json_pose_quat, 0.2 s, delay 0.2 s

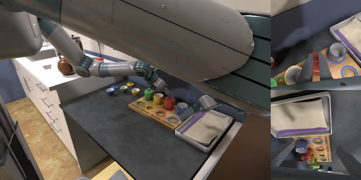R 650 -181 913, 0 60 -80, -100 0 0, 128. L 688 47 886, 66 -4 -75, -6 -100 0, 15. Base. Camera 187 -599 1331, 36 82 -45, 91 -42 -4
{"right": {"position": [0.650, -0.181, 0.913], "rotation": [0.224, -0.672, 0.670, 0.223], "gripper": 0.128}, "left": {"position": [0.688, 0.047, 0.886], "rotation": [0.010, 0.934, -0.030, 0.356], "gripper": 0.015}, "base": [0.000, 0.000, 0.000]}

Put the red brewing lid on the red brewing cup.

{"left": {"position": [0.688, 0.046, 0.880], "rotation": [0.010, 0.933, -0.030, 0.358], "gripper": 0.012}, "base": [0.000, 0.000, -0.001]}
